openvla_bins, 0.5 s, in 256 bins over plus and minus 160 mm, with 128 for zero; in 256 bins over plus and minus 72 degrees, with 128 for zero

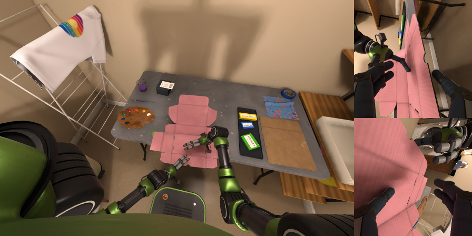R 82 189 879, -83 43 37, -46 -15 -87, 81, tips 0 -47 146, 12 51 146, -12 51 146. L 47 281 850, 75 -36 55, -20 67 71, 79, tips 0 49 146, 12 -47 147, -12 -47 146. Base. Camera 1650, 0 -56 -83

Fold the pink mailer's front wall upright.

128 129 129 128 128 128 232 128 125 126 128 128 128 128 128 128 118 98 99 128 128 129 161 128 128 128 128 128 128 128 128 128 128 128 128
